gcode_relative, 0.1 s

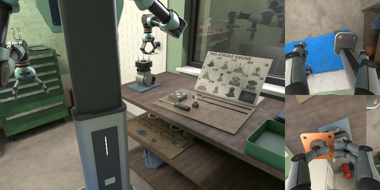R 448 -513 261, 0 -1 -100, -5 100 -1, 9, tips 0 -15 129, 12 11 131, -12 11 131. L 276 257 166, 0 0 -100, 0 -100 0, 126, tips 0 75 145, 12 -74 147, -12 -74 147. Base. Camera -801 109 540, 84 -38 -40, -42 -91 -2

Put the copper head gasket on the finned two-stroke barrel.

T1 G91 G1 X8.7 Y12.4 Z1.0 A0.3 B0.3 C3.3 S0.0
